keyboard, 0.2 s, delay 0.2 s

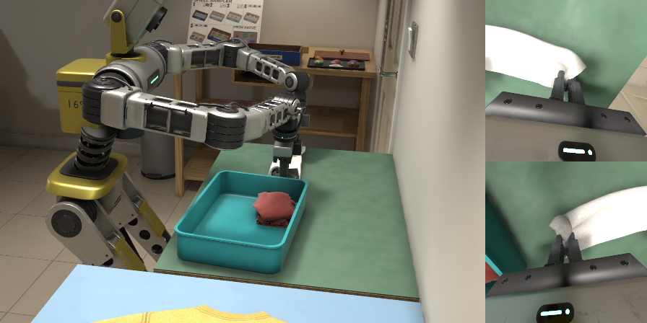R 127 641 1497, 4 99 15, 18 -16 97, 10. L 166 640 1702, -3 99 -15, 19 15 97, 9. Base. Camera 1473, 1 37 93, 100 -2 0

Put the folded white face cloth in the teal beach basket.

R> a1 r37 s4 x4 L> a1 r37 s4 x3
